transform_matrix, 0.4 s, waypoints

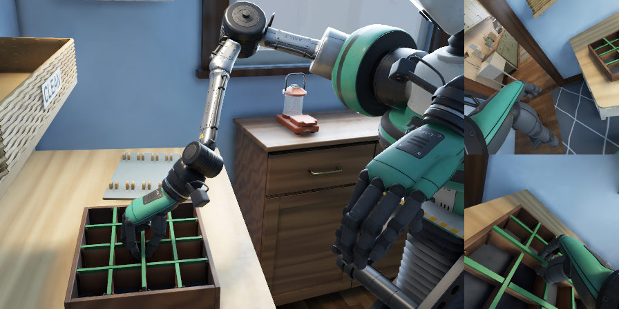R 578 -229 50, 6 -4 -100, 96 -28 7, 0, tips 15 38 124, 23 54 125, 5 53 125, -10 43 56, -22 42 51. L 422 189 292, 0 -1 -100, -100 0 0, 96, tips 15 12 123, 21 -106 124, 4 -106 125, -13 -107 122, -28 -104 102. Camera 800 483 569, -46 -80 -38, -87 49 4
right matrix: 0.285 0.956 0.061 0.578 0.958 -0.283 -0.039 -0.229 -0.020 0.070 -0.997 0.050; gripper: 0.000; thumb: 0.015 0.038 0.124; index: 0.023 0.054 0.125; middle: 0.005 0.053 0.125; ring: -0.010 0.043 0.056; little: -0.022 0.042 0.051
left matrix: 0.000 -1.000 -0.004 0.422 -1.000 0.000 -0.009 0.189 0.009 0.004 -1.000 0.292; gripper: 0.096; thumb: 0.015 0.012 0.123; index: 0.021 -0.106 0.124; middle: 0.004 -0.106 0.125; ring: -0.013 -0.107 0.122; little: -0.028 -0.104 0.102

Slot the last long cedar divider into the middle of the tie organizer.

right matrix: 0.286 0.956 0.062 0.578 0.958 -0.284 -0.040 -0.229 -0.020 0.071 -0.997 0.039; thumb: 0.017 0.067 0.111; index: 0.020 0.040 0.119; middle: 0.005 0.037 0.116; ring: -0.011 0.043 0.055
